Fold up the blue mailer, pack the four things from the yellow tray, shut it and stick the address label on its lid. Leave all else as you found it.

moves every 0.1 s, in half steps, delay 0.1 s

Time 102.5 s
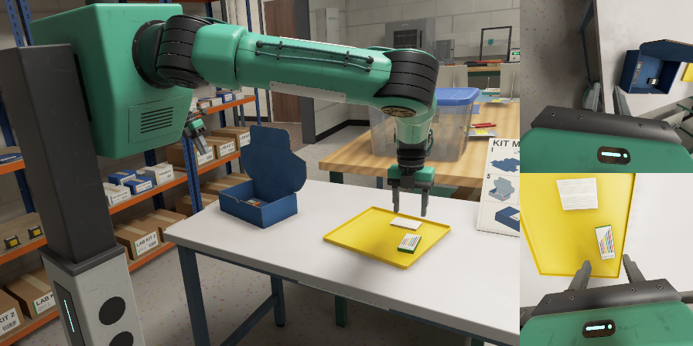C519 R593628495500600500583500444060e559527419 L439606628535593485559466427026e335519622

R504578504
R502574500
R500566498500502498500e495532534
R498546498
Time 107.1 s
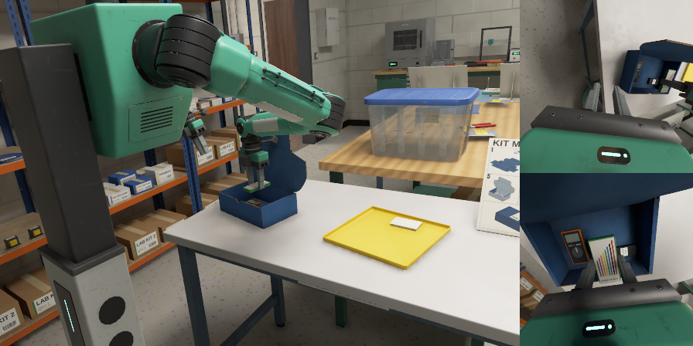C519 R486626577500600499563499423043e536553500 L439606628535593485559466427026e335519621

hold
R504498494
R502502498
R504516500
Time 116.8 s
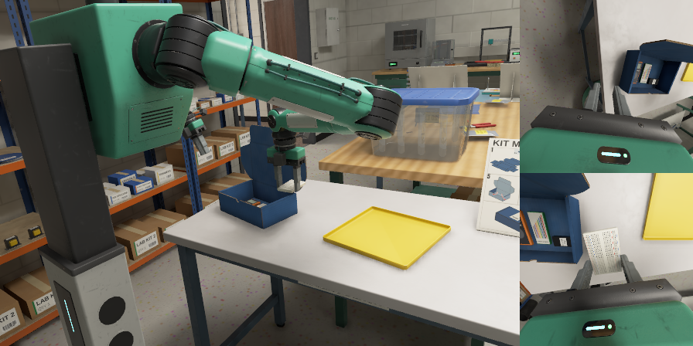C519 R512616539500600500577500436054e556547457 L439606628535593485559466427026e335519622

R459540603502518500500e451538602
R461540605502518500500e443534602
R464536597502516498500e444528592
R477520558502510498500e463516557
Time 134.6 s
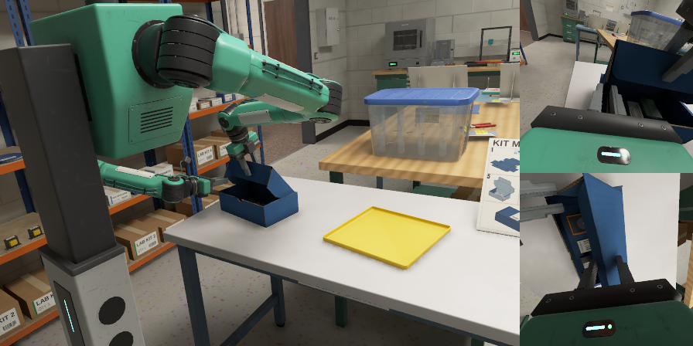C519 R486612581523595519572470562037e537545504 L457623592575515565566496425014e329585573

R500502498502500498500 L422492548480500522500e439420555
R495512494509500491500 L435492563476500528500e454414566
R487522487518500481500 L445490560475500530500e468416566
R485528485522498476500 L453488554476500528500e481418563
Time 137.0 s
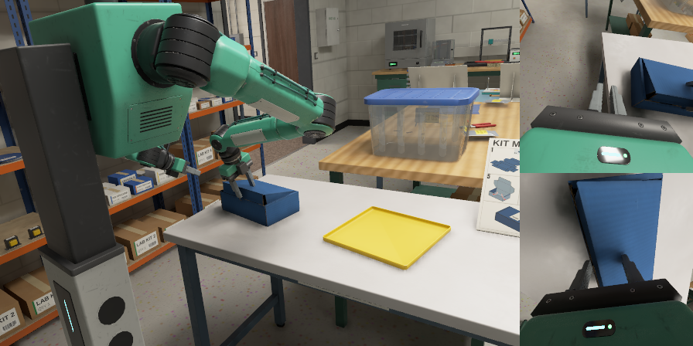C519 R478629574518597516573476564057e533554502 L432619610562556555567497426014e313554593

R498514494476502528500
R498514496476502528500e498504502
R500512496478500526500
R500510498482500523500
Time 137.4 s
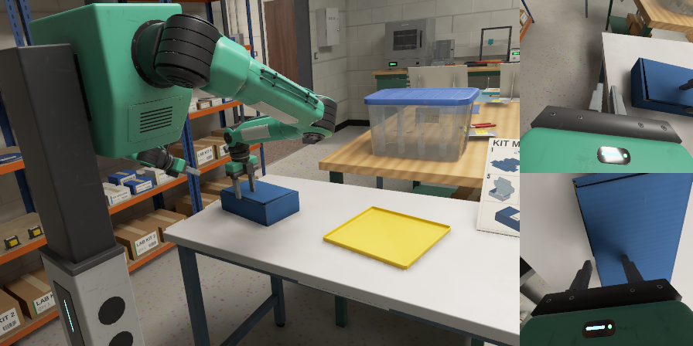C519 R477631574498600498575503566056e533555501 L432619610562556555567497426014e313555594

R500510496489500513500
R500508496
hold
hold
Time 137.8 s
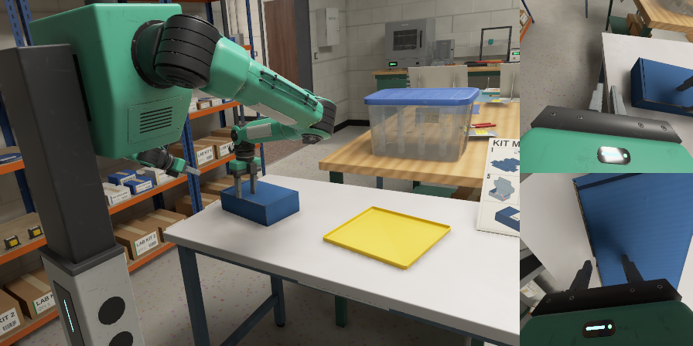C519 R477632574492600494575510566056e533555501 L432619610562556555567497426014e313554594

R500460496 L484486527
R505418490 L467472556
R529408468502500494500 L458464569
R554434434507498491500e563458445 L459466565
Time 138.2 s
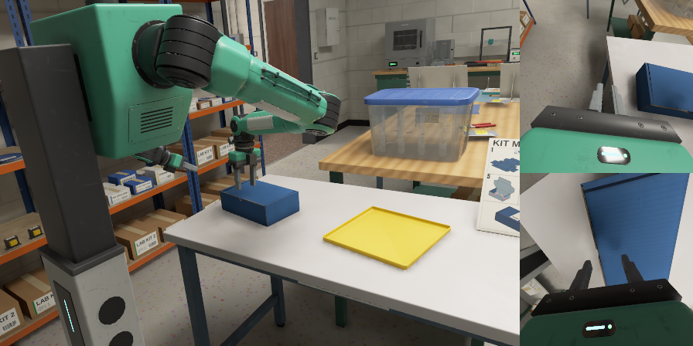C519 R480620571494600494575508566057e538550499 L427615620562556555567497426014e309544596

R578466410511498487500e571464416 L459466565
R591492399511498485500 L459466565
R593506395511498483500 L461466565
R593506395511498483500 L458468567
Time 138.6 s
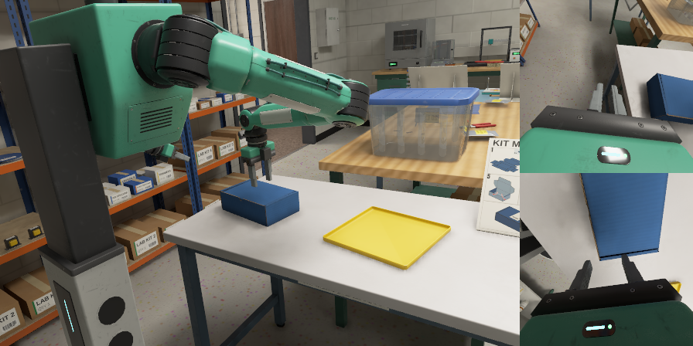C519 R495616554503600502574496567057e549545484 L419609632562556555567497426014e305533598

R591504397511498483500 L458468567
R591504395511498483500e535470372 L461470563
R591506395511498483500e527466368 L475478538
R591506395513498483500e515464363
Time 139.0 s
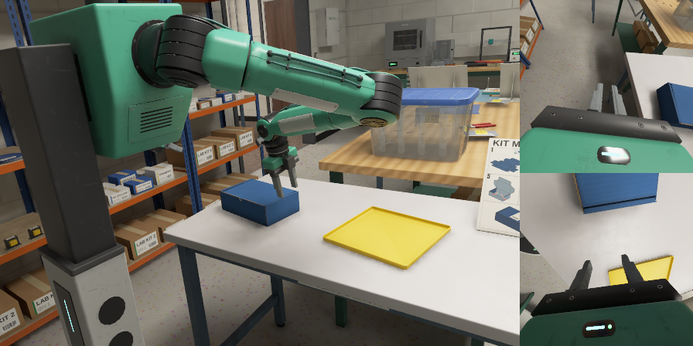C519 R515617532516598511572481567057e559540457 L411603647562556555567497426014e302520599

R591506395513498483500
R591504397511498483500
R591504397511498483500
R591504397513498483500
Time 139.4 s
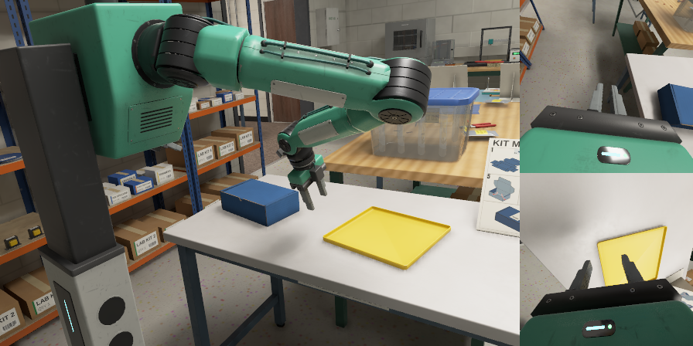C519 R535619511528594521567466566057e560532426 L410603647562556555567497426014e302518599

R591504397513498483500
R591502395511498483500
R589502399511498483500
R591504397513498483500
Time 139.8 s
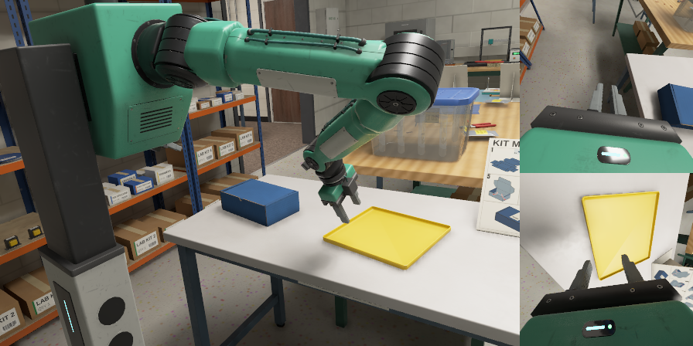C519 R558620486540586531560450562057e550519394 L410603647562556555567498426014e302518599

R591504397513498483500
R591502397511498483500
R589502397511498483500
R589502397513498483500
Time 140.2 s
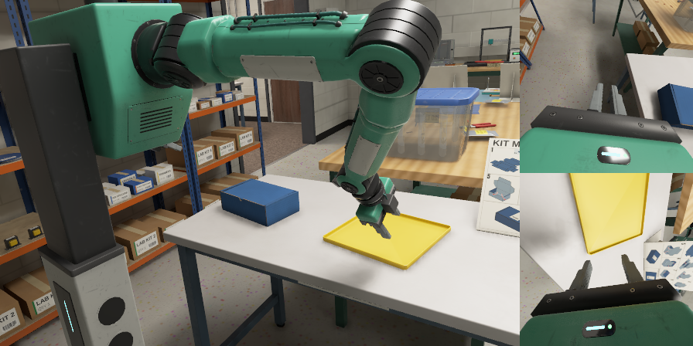C519 R575620467549579538553439559057e543511382 L410603647562556555567498426014e302518599

R584502401513498485500
R580502406511498485500
R577502412509498485500e485498485 Le500502498
R575502412509498485500
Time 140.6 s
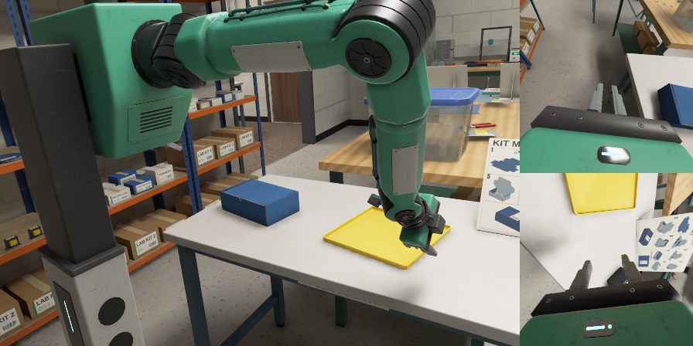C519 R593621446556569546544428553057e538506376 L410603647562556555567498426014e302518599

R578500410511500485500
R582502402511500485500
R571500418511498487500
R538498455
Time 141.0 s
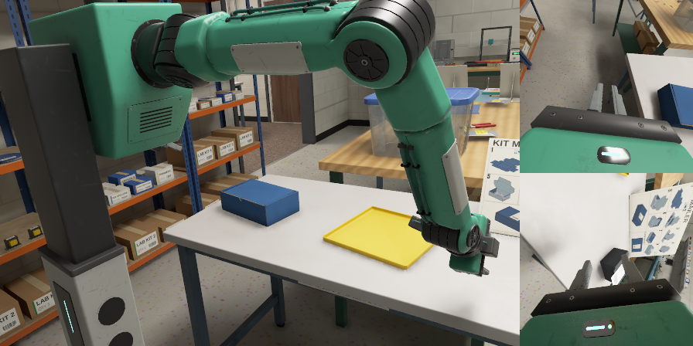C519 R611622427563558551535420548057e537507376 L410603647562556555567498426014e302519599

hold
hold
hold
R498498500
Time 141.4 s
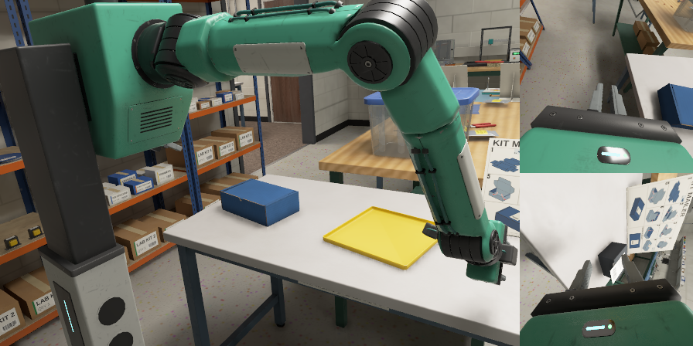C519 R614622424563556553534418547057e539508377 L411603647562556555567498426014e302519599

hold
L498500500
hold
L496500500
hold
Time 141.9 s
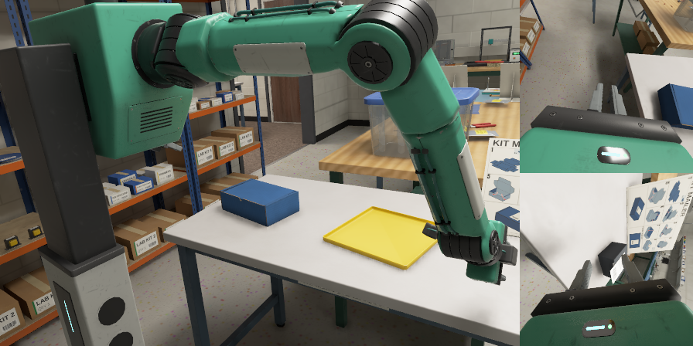C519 R614622424564556553534418547057e539508377 L411603647562556555567498426014e302519599

hold
L498498500
B501494500
B503480500
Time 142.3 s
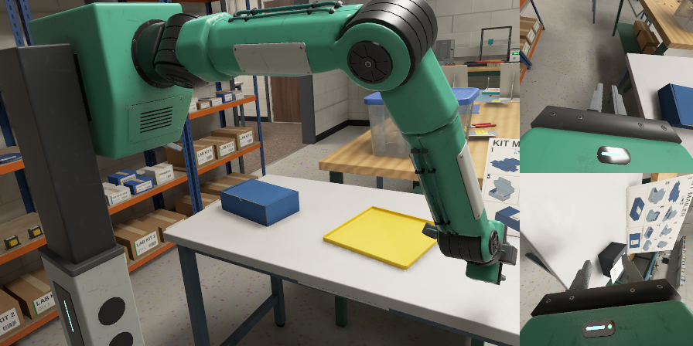C519 R614622424564556553534418547057e539508377 L410603647562556555567498426014e302519599

B505464499
B506453498
B506447498
B507447499
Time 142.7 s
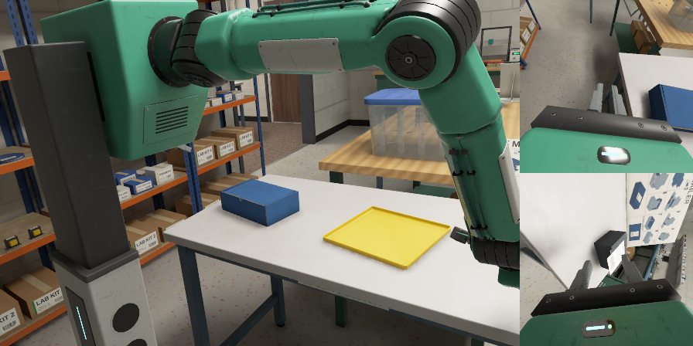C519 R627622414564556552534418547057e550509370 L424603638562556554567497426014e313519592

B506455499
B504467499
B502483499
hold
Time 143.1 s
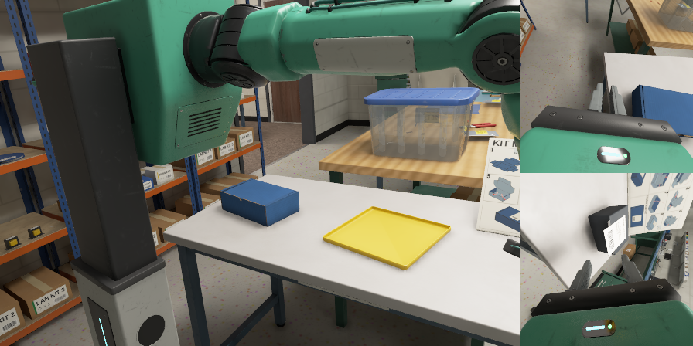C519 R642623402564556553534418546057e566508357 L440603627562556555567498426014e331518580

hold
hold
hold
hold
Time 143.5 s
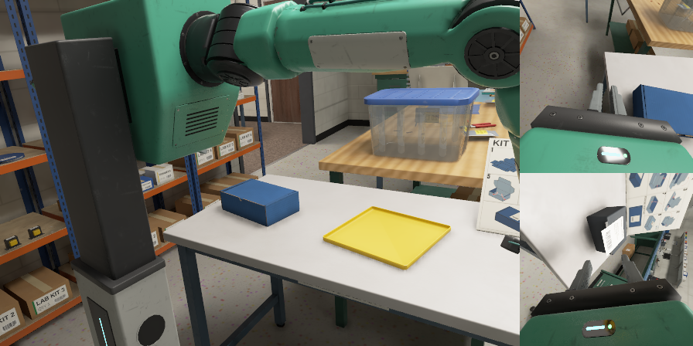C519 R641621403564556552534418546057e566508357 L439603628563556554567497426014e331519581

hold
hold
hold
hold
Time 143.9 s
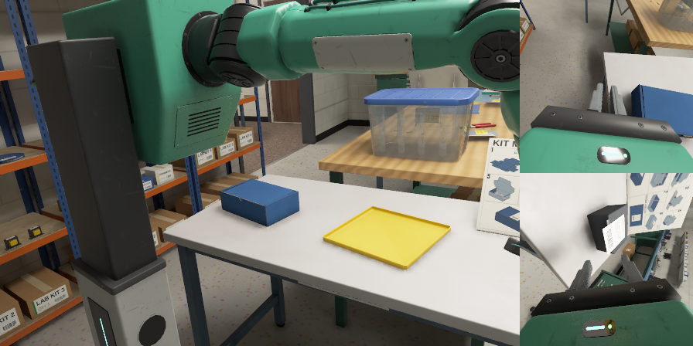C519 R642622403564556552534418546057e566508357 L440603627563556554567498426014e331519581

R517516517500500500479
R535534535
R540538547500502500500
R539528543500502498500
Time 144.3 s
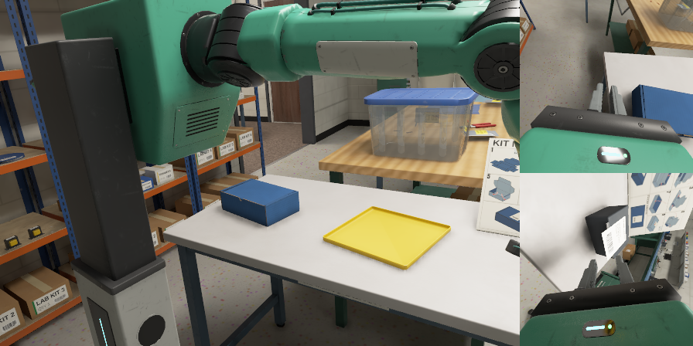C519 R647628409564556552535418546036e571514364 L440603627562556554567498426014e331519581

R531514537
R522502530
R516496525
R514496521
